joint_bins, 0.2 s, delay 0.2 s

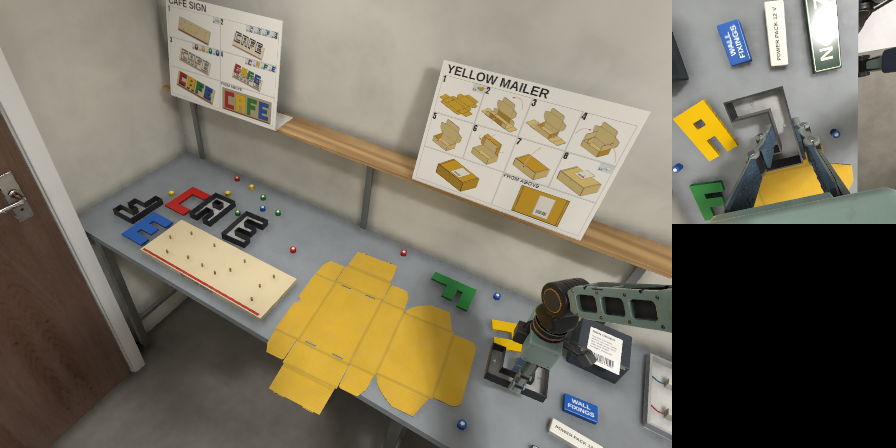R joints -9 46 26 97 -27 44 -51, 491 238 886, 0 -1 -100, -99 -16 0, 31. Torso joints 394. Base. Camera -172 338 1760, 64 39 -66, 56 -83 5

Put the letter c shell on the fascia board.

128 128 128 128 128 128 128 36 128 128 128 128
